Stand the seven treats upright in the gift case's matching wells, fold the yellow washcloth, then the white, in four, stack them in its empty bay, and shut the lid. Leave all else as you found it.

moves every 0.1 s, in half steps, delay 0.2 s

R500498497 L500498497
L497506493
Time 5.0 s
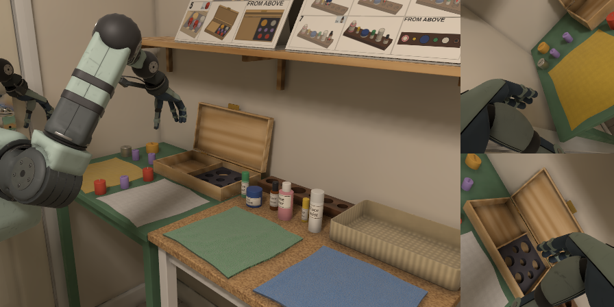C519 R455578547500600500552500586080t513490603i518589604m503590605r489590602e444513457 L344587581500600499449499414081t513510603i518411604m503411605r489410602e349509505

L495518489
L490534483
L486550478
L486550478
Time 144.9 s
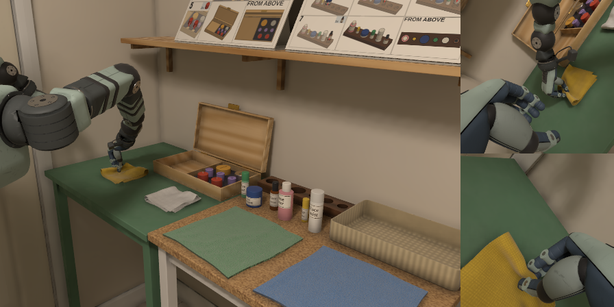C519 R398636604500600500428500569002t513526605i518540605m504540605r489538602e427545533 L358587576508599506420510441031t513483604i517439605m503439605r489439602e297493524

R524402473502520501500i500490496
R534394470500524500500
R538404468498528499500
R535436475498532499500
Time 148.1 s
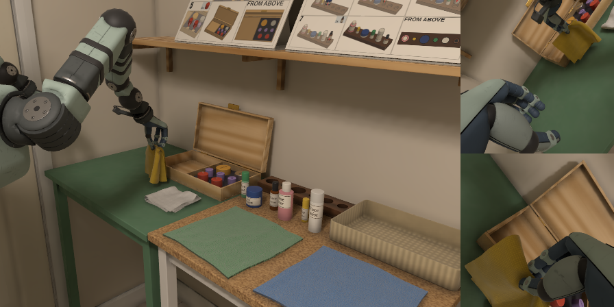C519 R439607583500600500568500573000t512527605i519539605m503540605r489538602e430510516 L358587576508599506420510441031t513483604i517439605m503439605r489439602e297492524

R528522522502502497500
R542534535506502495500
R550542543507500493500
R554544545507500493500
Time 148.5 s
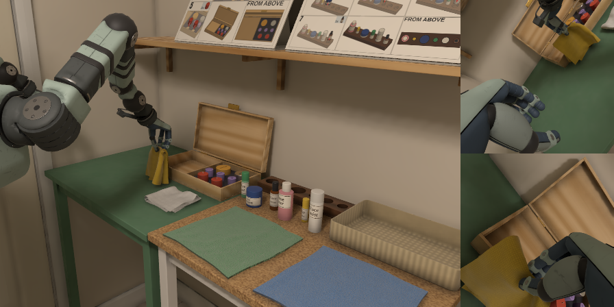C519 R443611587501600501569498573000t512527605i519539605m503540605r489538602e430513518 L358587576508599506420510441031t513483604i517439605m503439605r489439602e297493524

R550542543507502493500
R545538540510502493500
R539534538510500493500
R539532535509500491500
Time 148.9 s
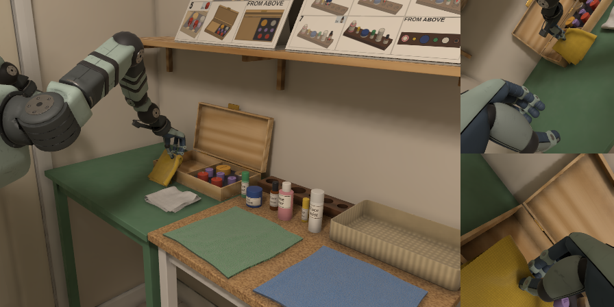C519 R454620596506600506569491572000t512527605i519539605m503540605r489538602e432524524 L358587576508599506420510441031t513483604i517439605m503439605r489439602e297492524

R538528537509500491500
R535524534509500494500
R531520529507500493500
R530518526507500493500
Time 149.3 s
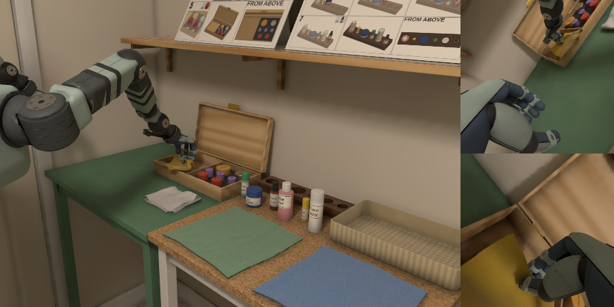C519 R462627605512598512568483572000t512527605i519539605m503540605r489538602e432535529 L358587576508599506420510441031t513483604i517439605m503439605r489439602e297492524

R530516526506500495500
R529514525506500495500
R524512522505500496500
R514506512504500498500
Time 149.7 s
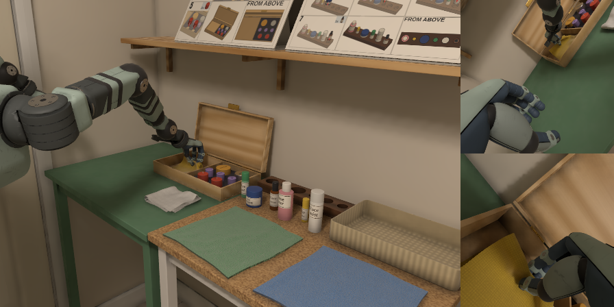C519 R469631611516597517567477571000t512527605i519539605m503540605r489538602e432544531 L358587576508599506420510441031t513483604i517439605m503439605r489439602e297492524

hold
hold
hold
hold
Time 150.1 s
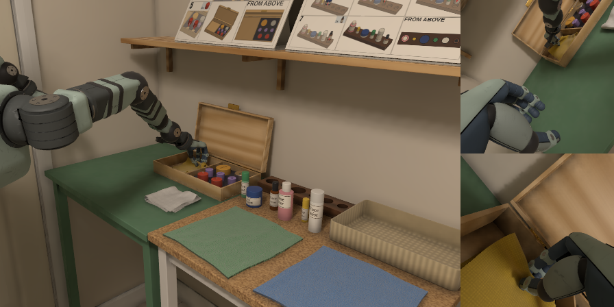C519 R472632614517597519566474570000t512527605i519539605m503540605r489538602e432550532 L358587576508599506420510441031t513483604i517439605m503439605r489439602e297492524

hold
R500498497t502515495i498493497m500496498r500502500
R500496497t501507498i499504501m500505500r500508501
Rt501497499i500515501m500512499r500515501
R500494497t501493500i500518501m501515500r500516501
Rt501491500i500518499m500515500r501511499
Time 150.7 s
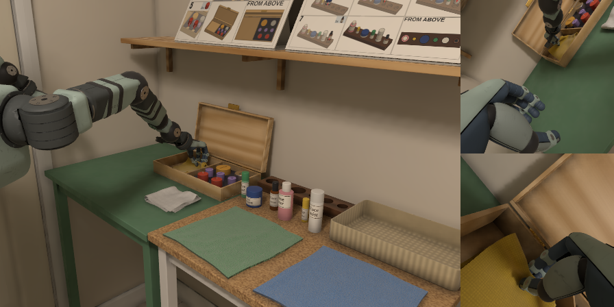C519 R472632614517597519566474570002t512527605i518541605m503542605r489543603e432550532 L358587576508599506420510441031t513483604i517439605m503439605r489439602e297492524

R500492497t500494500i500510499r500508499
R498488496t500498500i500503500m500504500
R498480499m500501500
R498464499r500501500
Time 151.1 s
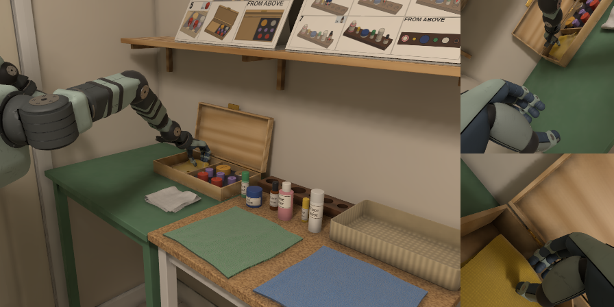C519 R472631614517597519566474570026t513520604i518559605m503558605r490557602e432549532 L358587576508599506420510441031t513483604i517439605m503439605r489439602e297492524

R496452495t500499500i500501500m500501500r500501500
R494444484498492499500t500496500i500504500m500504500r500504500
R489446470496482499500
R486464458496472499500
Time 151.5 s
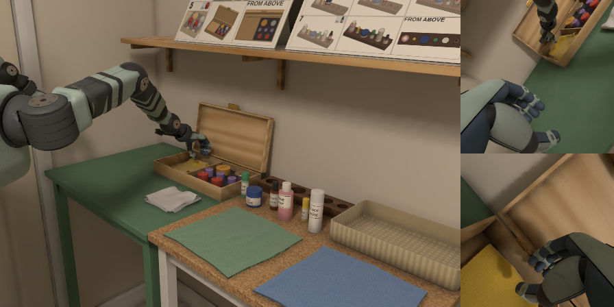C519 R471624614517597519566474571027t513520604i518559606m503559605r489559602e432544531 L358587576508599506420510441031t513483604i517439605m503439605r489439602e297492524

R483484451494466501500
R481498447493464500500
R481500447493464500500e537470462
R481500444493462500500e537474462
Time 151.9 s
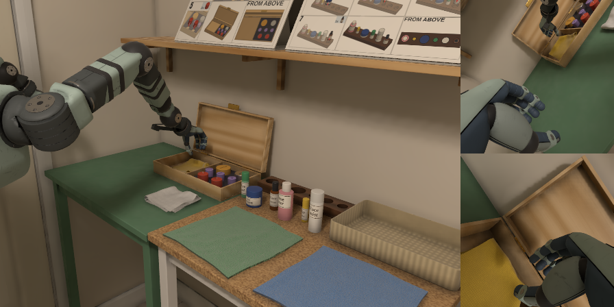C519 R469618605514597518550477584033t513516604i518562606m503563605r489563602e438530524 L358587576508599506420510441031t513483604i517439605m503439605r489439602e297492524

R481498444493462500500
R479498443493462500500
R478500445492464501500
R479500446492464501500
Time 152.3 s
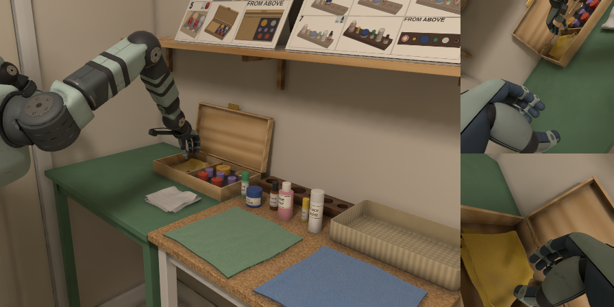C519 R464618593510598516525482595034t513516604i518563606m503563605r489563602e444523516 L358587576508599506420510441031t513483604i517439605m503439605r489439602e297492524

R479500446493462500500
R479498446493462500500
R479498446494464501500
R481500444493464500500
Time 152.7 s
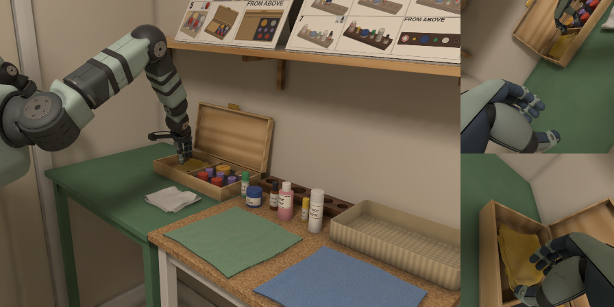C519 R460618582505599513499487599034t513516604i518563606m503563605r489563602e449519509 L358587576508599506420510441031t513483604i517439605m503439605r489439602e297492524

R479500446493462500500
R479500446493462500500
R479500446493464500500
R479500446493464500500
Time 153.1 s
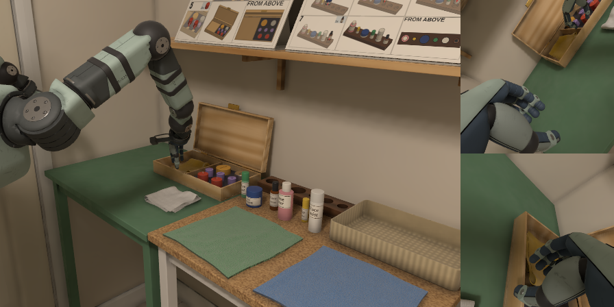C519 R456618571502600509472492596034t513516604i518563606m503563605r489563602e452517504 L358587576508599506420510441031t513483604i517439605m503439605r489439602e297492524

R478500445492464501500
R479500446493464500500
R480500449493466500500
R483500458493472500500
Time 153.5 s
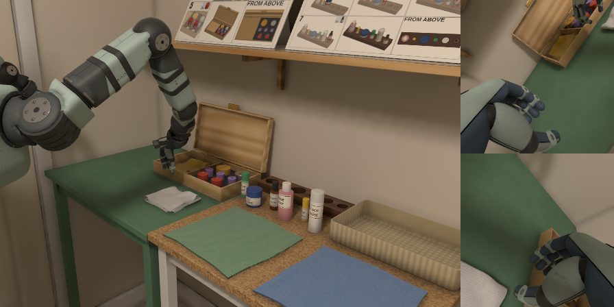C519 R451619559500600504448497585034t513516604i518563606m503563605r489563602e453515501 L358587576508599506420510441031t513483604i517439605m503439605r489439602e297493524

R488498472496480499500
R493498485
hold
hold
